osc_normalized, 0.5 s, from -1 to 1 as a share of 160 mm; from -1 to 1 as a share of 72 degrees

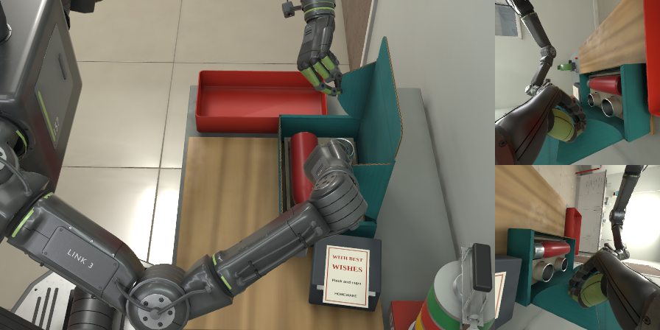R 598 -82 193, 57 44 -69, -62 78 -2, 0, tips 17 31 124, 23 46 124, 6 45 125, -10 42 59, -22 41 53. L 595 139 192, 59 -44 -68, 61 79 2, 0, tips 17 -34 123, 23 -48 124, 6 -49 124, -10 -41 61, -21 -40 55. Camera 441 -790 1086, -1 63 -77, 100 2 0

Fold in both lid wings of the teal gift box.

[-0.201, -0.010, -0.208, 0.084, -0.108, 0.000, 1.00, 0.003, 0.045, -0.014, -0.006, -0.024, -0.011, -0.003, -0.018, -0.010, 0.000, 0.004, -0.006, -0.004, 0.002, -0.007, -0.197, 0.006, -0.209, -0.080, -0.106, 0.002, 0.99, 0.000, -0.006, 0.002, 0.000, 0.000, 0.000, 0.000, 0.000, 0.000, -0.006, -0.007, -0.015, -0.003, -0.003, -0.016]
